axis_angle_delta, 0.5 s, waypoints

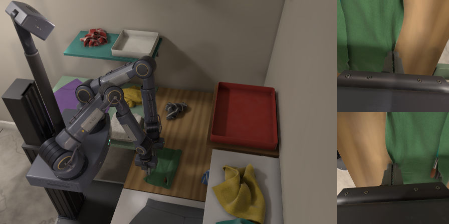R 389 4 763, 4 0 -100, 100 -6 4, 2. L 399 133 763, 2 0 -100, -100 6 -2, 2. Base. Camera 681 -927 2154, -13 70 -70, 99 16 -2

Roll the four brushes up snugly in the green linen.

right position: 0.3 -0.1 2.3; rotation: 0.49 -0.87 0.04 0.2; gripper: 0.4
left position: 0.4 0.0 2.4; rotation: -0.03 -1.00 -0.01 1.3; gripper: 0.4
base: 0.0 0.0 0.0
